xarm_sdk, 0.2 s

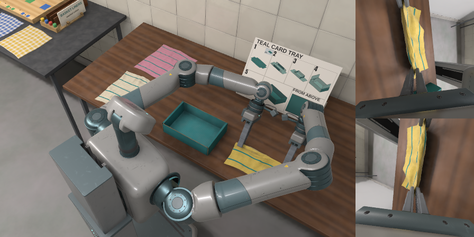R 569 -339 52, -52 -10 -85, 83 17 -53, 7. L 524 -137 52, -52 -11 -85, -83 -17 53, 8. Base. Camera -228 -602 1257, 41 49 -77, 73 -68 -4
right.set_servo_cartesian([568.7, -338.7, 51.9, -148.1, -0.3, 101.6])
right.set_gripper_position(46)
left.set_servo_cartesian([524.1, -136.9, 51.8, 148.0, -0.1, -78.1])
left.set_gripper_position(52)
base.move(0.0, 0.0, 0.0)

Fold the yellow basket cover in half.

right.set_servo_cartesian([586.5, -335.5, 35.4, -143.2, 0.0, 102.1])
right.set_gripper_position(27)
left.set_servo_cartesian([541.6, -133.7, 35.1, 143.2, 0.0, -78.1])
left.set_gripper_position(44)
base.move(0.0, -0.1, 0.0)
